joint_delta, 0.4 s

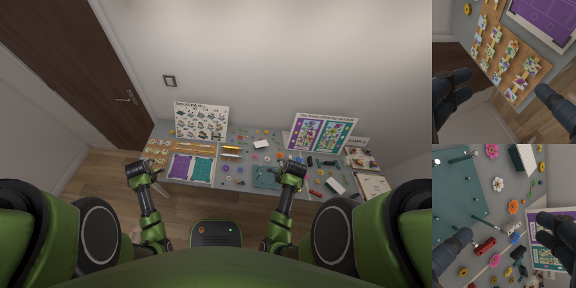R joints 24 -14 116 0 -100 -7, 438 -366 212, 65 -20 -73, 70 -21 68, 69, tips 0 -44 145, 12 43 147, -12 43 147. L joints 25 -14 116 0 -99 -7, 438 374 209, 65 20 -73, -70 -22 -68, 69, tips 0 44 145, 12 -43 147, -12 -43 147. Torso joints 816. Base. Head 0 57. Camera 98 7 1008, 54 0 -84, 0 -100 0

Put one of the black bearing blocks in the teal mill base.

R505501498501500496501t500499500i500500500m500500500 L496498503499500504501t500500500i500500500m500500500 B540430470
